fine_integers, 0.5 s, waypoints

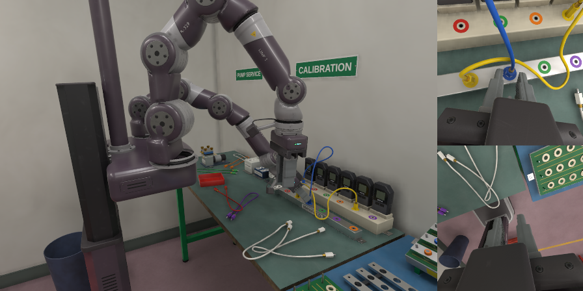R 301 -354 280, -2 4 -100, -21 -98 -3, 23. L 596 -122 62, 61 -23 -76, -35 -94 0, 23. Base. Camera -95 -831 533, 40 88 -25, 90 -42 -5
30114,-35391,27968,-30911,3241,349,2266,59612,-12215,6202,27944,-4976,10243,2277,0,0,0

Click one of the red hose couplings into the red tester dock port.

33592,-22321,23055,-27911,8416,2192,2266,53616,-9376,16672,28746,-4513,10716,2277,7,3,-1
